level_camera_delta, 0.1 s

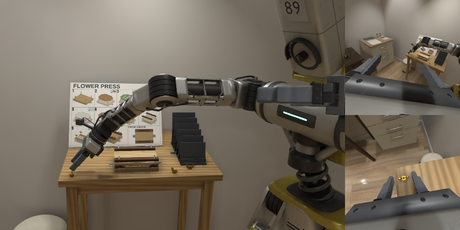R -329 525 1055, -63 76 -13, -21 0 98, 48. L 171 103 456, -74 20 64, 67 20 72, 110. Base. Camera 576, 2 29 96, 100 -5 0

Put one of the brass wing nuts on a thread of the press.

R495518498500499500500 L500500500 B500500500
